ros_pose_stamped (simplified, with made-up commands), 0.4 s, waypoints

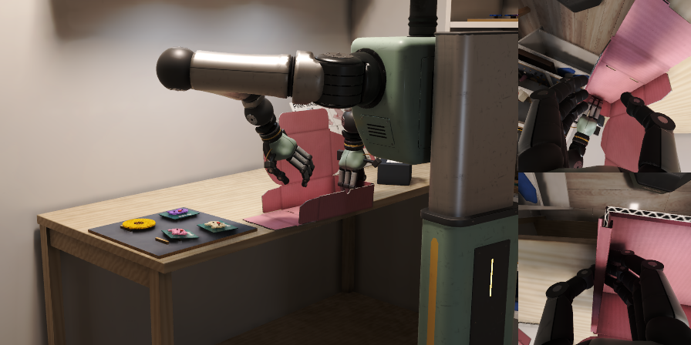R 517 -210 32, 7 -8 -99, -29 95 -10, 4, tips 0 -14 142, 23 12 144, 0 7 146, -23 3 147. L 440 72 131, 4 -54 -84, 88 41 -23, 48, tips 0 34 145, 23 -33 147, 0 -32 147, -23 -33 147. Base. Camera -1130 1235 563, 81 -54 -21, -55 -83 -1
right_pose: {position: {x: 0.5166, y: -0.2099, z: 0.0321}, orientation: {x: -0.149, y: 0.987, z: -0.047, w: 0.030}}
right_gripper: {position: 0.0039}
right_thumb: {thumb_x: 0.0000, thumb_y: -0.0142, thumb_z: 0.1423}
right_index: {index_x: 0.0230, index_y: 0.0119, index_z: 0.1435}
right_middle: {middle_x: 0.0000, middle_y: 0.0074, middle_z: 0.1458}
right_ring: {ring_x: -0.0230, ring_y: 0.0030, ring_z: 0.1472}
left_pose: {position: {x: 0.4402, y: 0.0720, z: 0.1314}, orientation: {x: 0.489, y: 0.825, z: -0.232, w: 0.161}}
left_gripper: {position: 0.0484}
left_thumb: {thumb_x: 0.0000, thumb_y: 0.0337, thumb_z: 0.1446}
left_index: {index_x: 0.0230, index_y: -0.0328, index_z: 0.1466}
left_middle: {middle_x: 0.0000, middle_y: -0.0325, middle_z: 0.1466}
left_ring: {ring_x: -0.0230, ring_y: -0.0328, ring_z: 0.1468}
base: {forward: 0.0000, left: 0.0000, turn_left: 0.000}

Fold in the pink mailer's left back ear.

right_pose: {position: {x: 0.5212, y: -0.2091, z: 0.0300}, orientation: {x: -0.198, y: 0.978, z: -0.050, w: 0.033}}
right_gripper: {position: 0.0000}
right_thumb: {thumb_x: 0.0000, thumb_y: 0.0118, thumb_z: 0.1273}
right_index: {index_x: 0.0230, index_y: 0.0009, index_z: 0.1385}
right_middle: {middle_x: 0.0000, middle_y: -0.0076, middle_z: 0.1398}
right_ring: {ring_x: -0.0230, ring_y: -0.0139, ring_z: 0.1386}
left_pose: {position: {x: 0.4843, y: 0.1223, z: 0.0937}, orientation: {x: 0.361, y: 0.815, z: -0.366, w: 0.268}}
left_gripper: {position: 0.0496}
left_thumb: {thumb_x: 0.0000, thumb_y: 0.0352, thumb_z: 0.1445}
left_index: {index_x: 0.0230, index_y: -0.0333, index_z: 0.1466}
left_middle: {middle_x: 0.0000, middle_y: -0.0331, middle_z: 0.1467}
left_ring: {ring_x: -0.0230, ring_y: -0.0335, ring_z: 0.1464}
base: {forward: -0.0001, left: -0.0001, turn_left: 0.000}
